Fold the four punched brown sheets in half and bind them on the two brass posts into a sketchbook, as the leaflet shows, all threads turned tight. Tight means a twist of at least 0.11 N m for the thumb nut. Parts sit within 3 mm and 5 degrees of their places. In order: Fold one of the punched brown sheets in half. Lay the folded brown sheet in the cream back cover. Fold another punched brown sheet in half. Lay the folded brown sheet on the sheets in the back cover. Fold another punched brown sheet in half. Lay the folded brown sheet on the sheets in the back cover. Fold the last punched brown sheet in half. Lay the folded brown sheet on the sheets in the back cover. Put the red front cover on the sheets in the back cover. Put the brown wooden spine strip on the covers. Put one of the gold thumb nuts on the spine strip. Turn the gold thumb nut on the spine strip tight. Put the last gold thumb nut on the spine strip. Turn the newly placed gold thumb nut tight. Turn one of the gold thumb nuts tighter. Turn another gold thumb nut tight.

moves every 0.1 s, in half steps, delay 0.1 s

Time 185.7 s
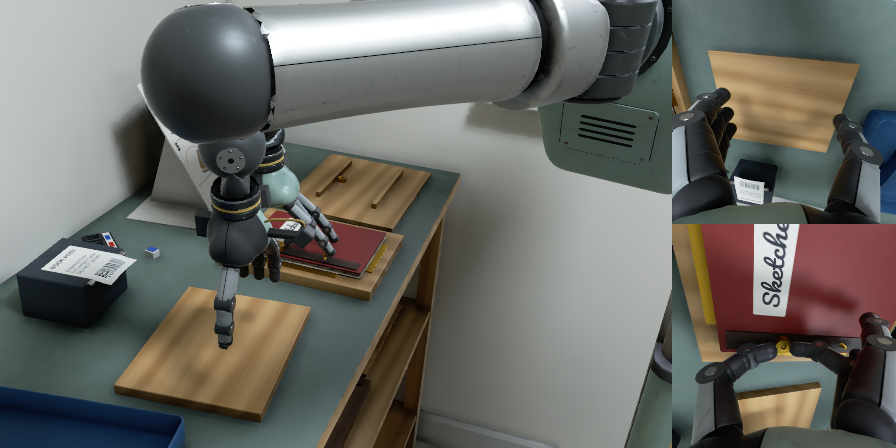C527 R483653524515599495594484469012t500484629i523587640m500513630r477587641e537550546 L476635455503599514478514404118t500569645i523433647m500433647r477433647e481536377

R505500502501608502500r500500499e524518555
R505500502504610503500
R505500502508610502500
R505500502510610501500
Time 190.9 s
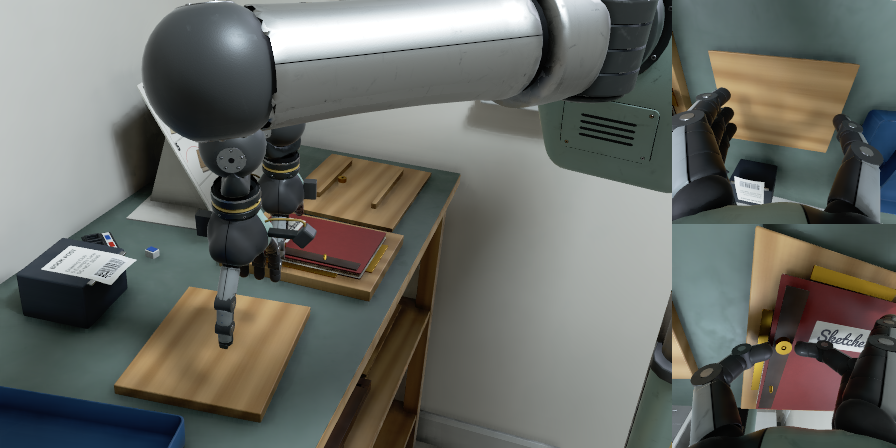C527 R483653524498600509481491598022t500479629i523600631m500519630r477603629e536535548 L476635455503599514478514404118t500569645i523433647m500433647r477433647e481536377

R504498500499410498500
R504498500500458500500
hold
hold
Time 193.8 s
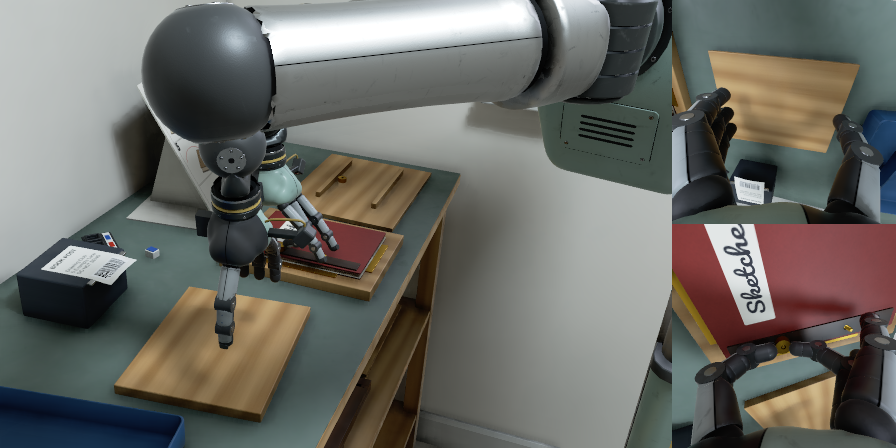C527 R483653524513599490579484441012t500484628i523587640m500513631r477587640e539552549 L476635455503599514478514404118t500569645i523433647m500433647r477433647e481536377

R505500502504610503500
R505500502506608503500
R504500500510608501500
R503502501512610500500
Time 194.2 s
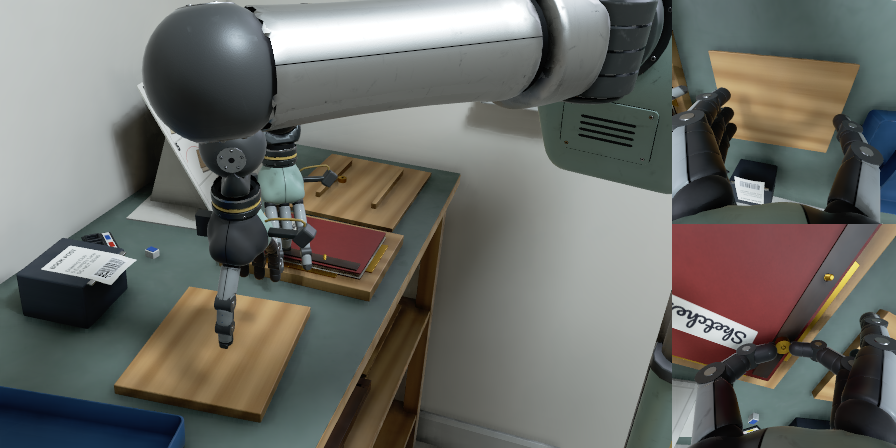C527 R483653524502599489509489401012t500484628i523587640m500513631r477587640e545559560 L476635455503599514478514404118t500569645i523433647m500433647r477433647e481536377

R503502501507612501500
R503502501503610501500e515524510
R503502501500610500500
R504502503500606500500e504516500
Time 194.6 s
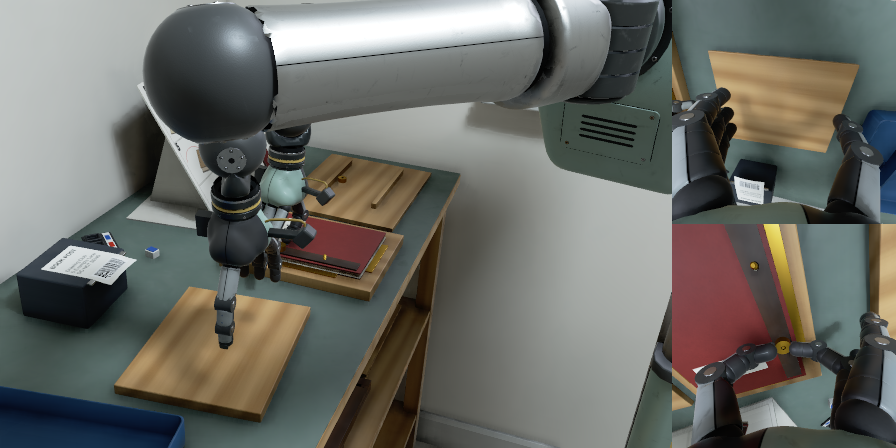C527 R483653524494600493432491427012t500483628i523587640m500513631r477587640e549564563 L476635455503599514478514404118t500569645i523433647m500433647r477433647e481536377

R504502503502604499500e500506496
R503502501502604499500e493496492
R503502501502606499500e488484491
R504502503502604499500e483478486
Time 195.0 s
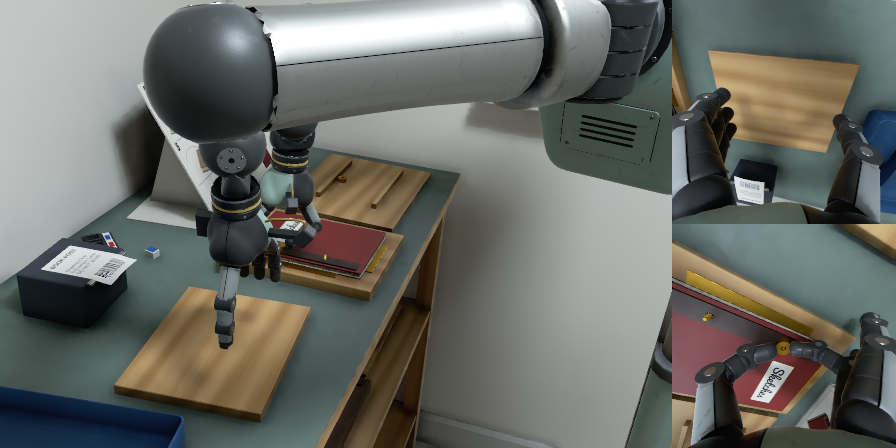C527 R483653523491600499401491488012t500484628i523587640m500513631r477587640e549565562 L476635455503599514478514404118t500569645i523433647m500433647r477433647e481536377

R505502504502608499500e482484480
R505502504500608500500e486494478
R504502503500576500500
R505502502500532500500
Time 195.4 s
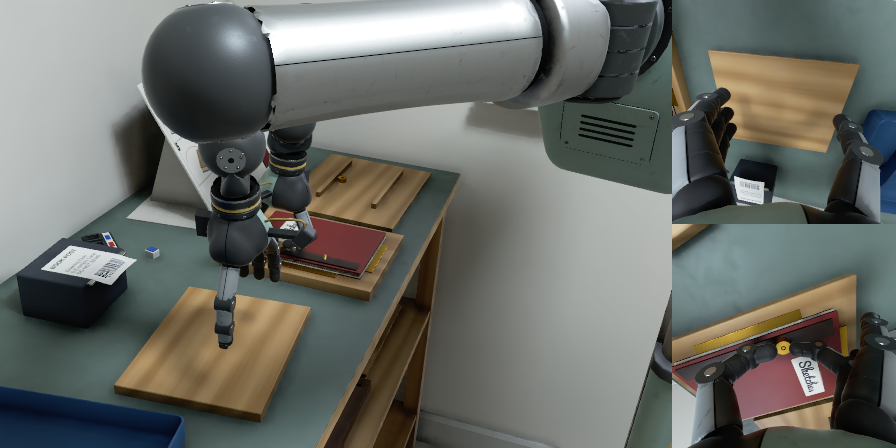C527 R482653524493600505424491564012t500484628i523587640m500513631r477587640e546561559 L476635455503599514478514404118t500569645i523433647m500433647r477433647e481536377

R505502502m500496498
R505502502502500499500
hold
hold
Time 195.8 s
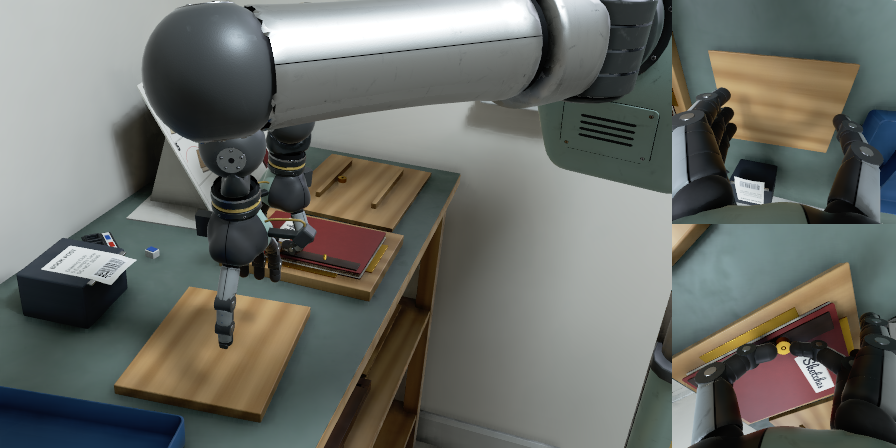C527 R482653524494600506426491567012t500484628i523587640m500514631r477587640e545562558 L476635455503599514478514404118t500569645i523433647m500433647r477433647e481536377

R505502502500498500500t500501500m500498499
R505502502500494500500t500499500m500500501
R505502502500492500500m500501500
R505500502500490500500t500498500
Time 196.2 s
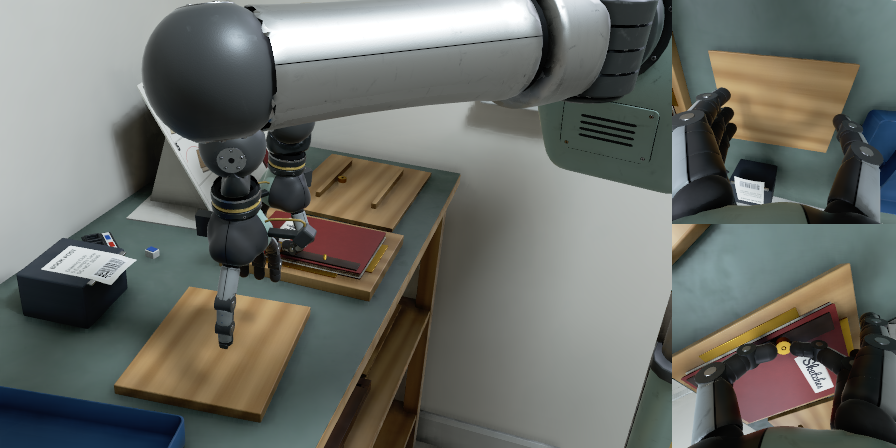C527 R483653524493600505424492565013t500483628i523587640m500514630r477587640e546562558 L476635455503599514478514404118t500569645i523433647m500433647r477433647e481536377

R505500502500460500500m500502500
R505500502500414500500t500497500m500503500
R504500503498390501500t500496500m500505500e502474520
R503498501499384503500t500497500
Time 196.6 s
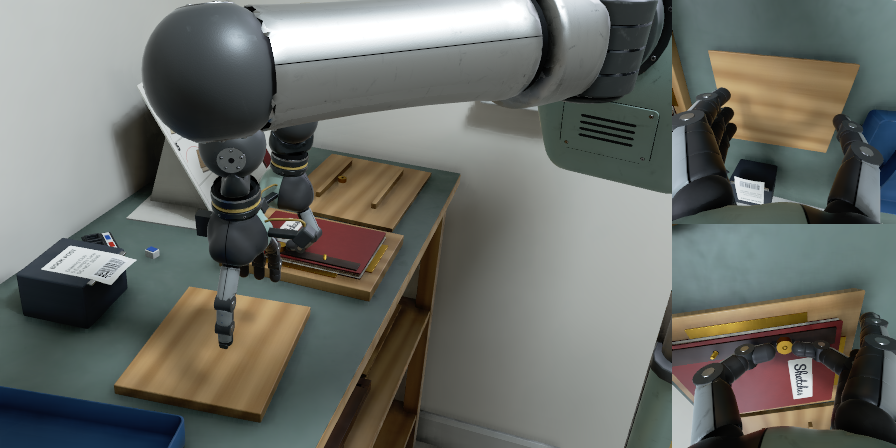C527 R483653524492600501402492517019t500481628i523587640m500517630r477587640e546559562 L476635455503599514478514404118t500569645i523433647m500433647r477433647e481536377

R503498501498382501500i500502499m500503500r500502499
R503498501498382501500i500508494r500509495e492466502
R503498501498382501500t500500501i500511492r500512492
R503496501498384501500t500500501i500511492r500510492
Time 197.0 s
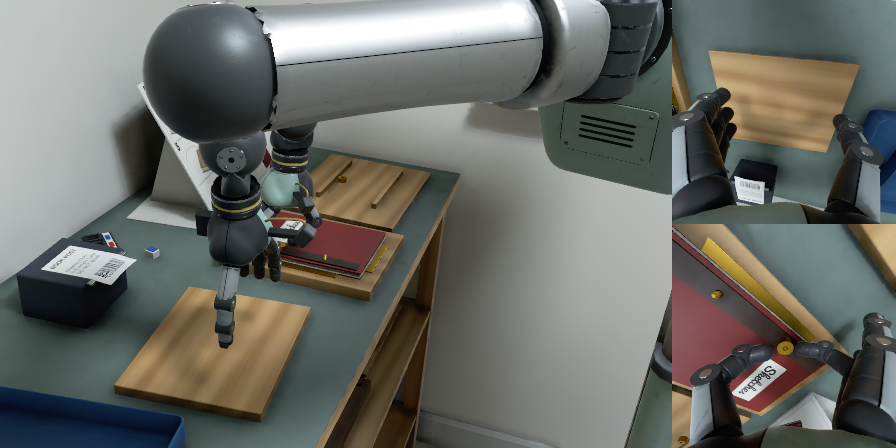C527 R483653524493600495419491442023t500479628i523592638m500520630r477593637e546553563 L476634455503599514478514404118t500569645i523433647m500433647r477433647e482536377

R503498501498384501500t500500501i500508494
R503498501497382502500m500499500r500507494
R503498501494384501500i500502498e482468471
R503496501491386500500
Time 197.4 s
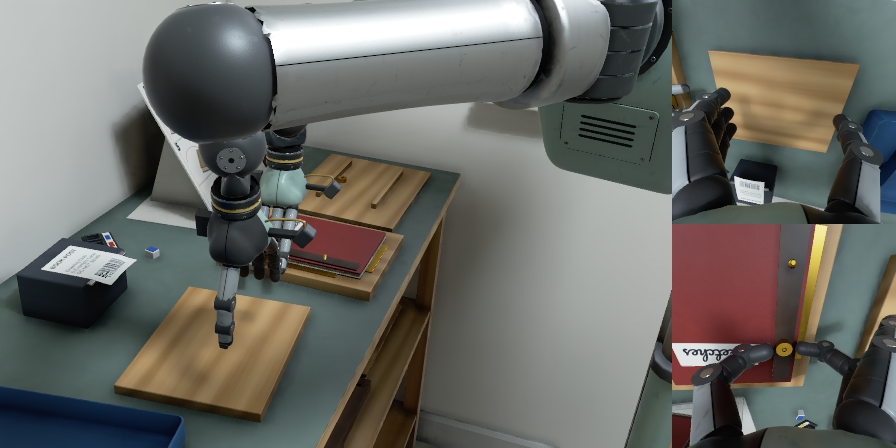C527 R483653524501599489504489401023t500479629i523602630m500520630r477601631e542545559 L476635455503599514478514404118t500569645i523433647m500433647r477433647e481536377

R501496502490384499500r500502498
R503498501491382496500i500503498
R503496501495384498500
R502496499497386499500i500502498e477490430
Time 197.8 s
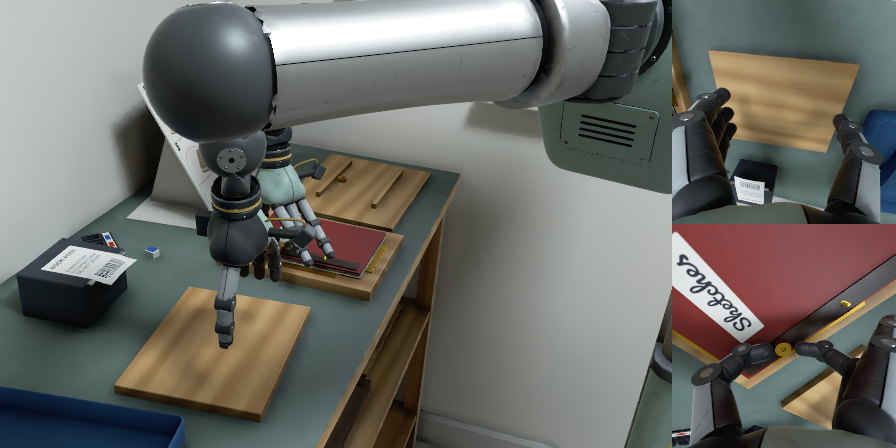C527 R483653524513599490579483441022t500479629i523602630m500519630r477603629e536540548 L476635455503599514478514404118t500569645i523433647m500433647r477433647e481536377

R503498501500388500500e483512441
R504498500499388503500e489524460
R504500500497386504500e495522480 Le498502505
R504502500497384506500e501516502
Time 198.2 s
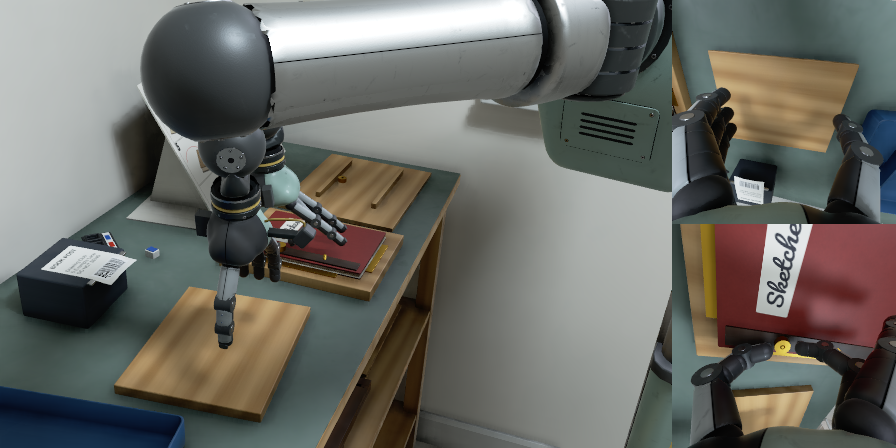C527 R483652524515599503596485522022t500479629i523603629m500519630r477603629e534542540 L476635455503599514478514404118t500569645i523433647m500433647r477433647e481536377

R504502500496384509500e506504522
R504498503494384510500e510492534
R505500502494382506500e507490526
R503498501495384503500e502486515
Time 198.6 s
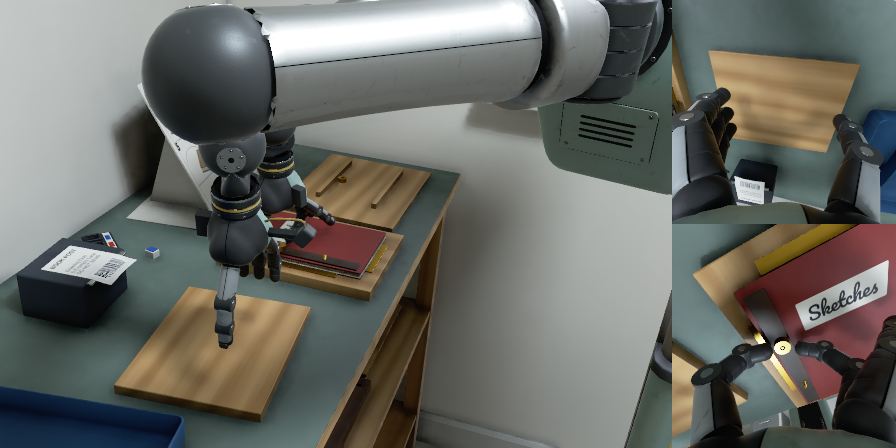C527 R483653524504600508544491589022t500479629i523603629m500519630r477603629e536541546 L476635455503599514478514404118t500569645i523433647m500433647r477433647e481536377

R502498499498382501500
R503498501498386501500
R504498500498414501500
R504498503500462500500
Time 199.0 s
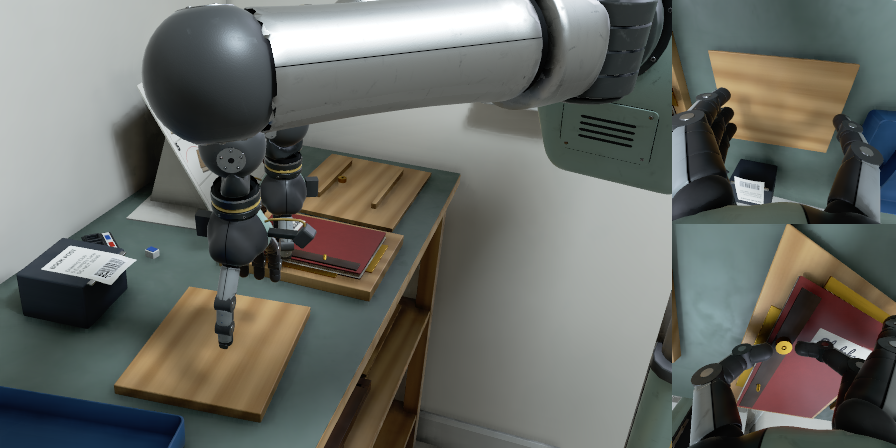C527 R483653524497600508467491594022t500479629i523603629m500519630r477603629e536534548 L476635455503599514478514404118t500569645i523433647m500433647r477433647e481536377

hold
R503498501
hold
Rt500504500m500497500
Rt500505500m500495500
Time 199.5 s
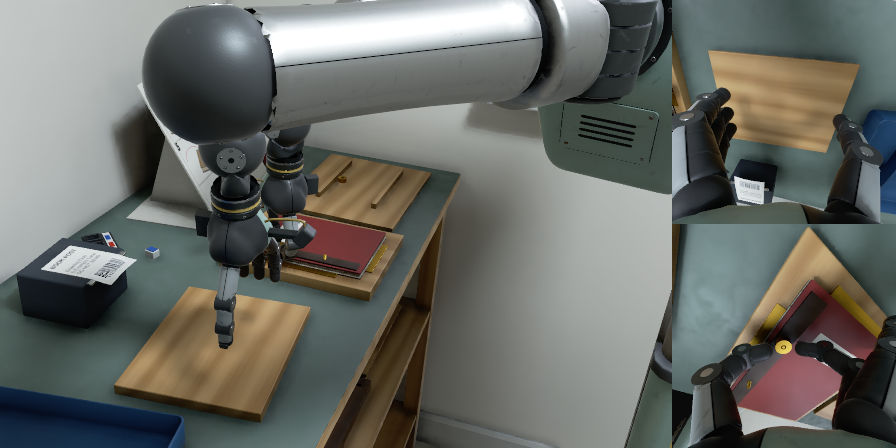C527 R483653524497600508463491593022t500479629i523603629m500519630r477603629e536534547 L476635455503599514478514404118t500569645i523433647m500433647r477433647e481536377

hold
Rt500504500m500495500
Rt500503500m500495500
Rt500499500m500499500
Rt500500498i500496503m500497498r500496503
Rt500501498i500494505r500494505
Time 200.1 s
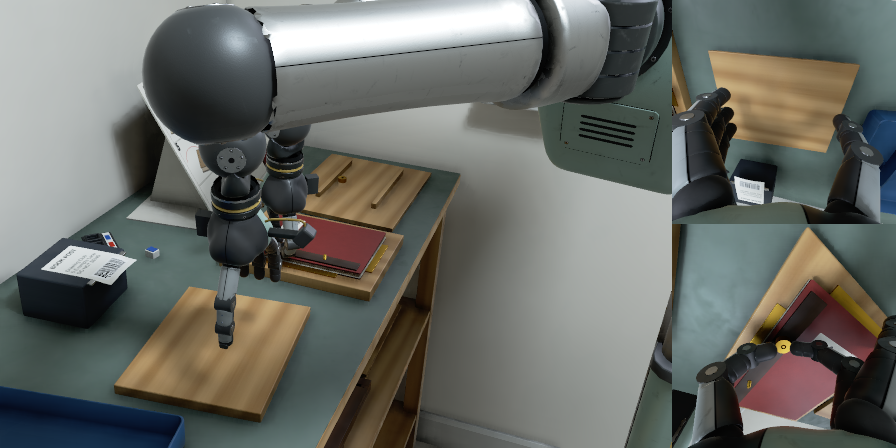C527 R483653524497600508463491593013t500483629i523603629m500514631r477603629e536534547 L476635455503599514478514404118t500569645i523433647m500433647r477433647e481536377

R503500501500520500500t500503499i500494505m500495498r500494505
R502498499500550500500i500494505r500494505
R502498499500578500500i500494505r500494505
R502498499500594500500i500493505r500493505
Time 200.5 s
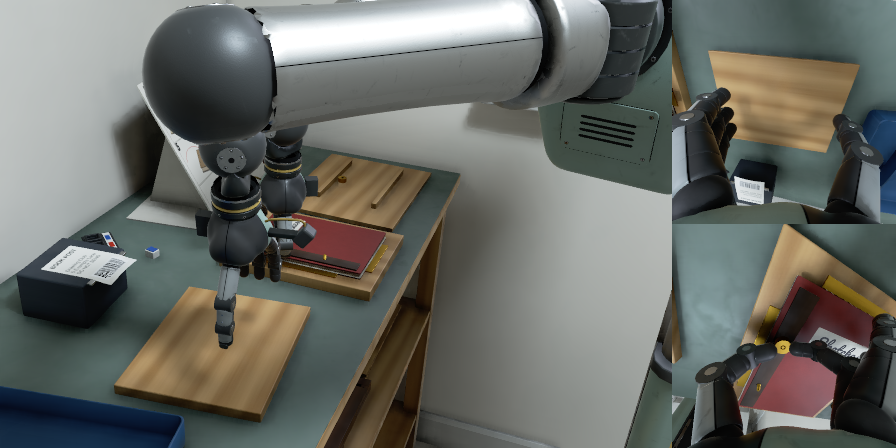C527 R483653524500600509497491600012t500483629i523595636m500513630r477594636e536537547 L476635455503599514478514404118t500569645i523433647m500433647r477433647e481536377

R502500499502604499500m500496498r500496503
R503500501503608498500i500497502
R503500501507608496500t500502499i500498501r500499501
R503500501508606493500
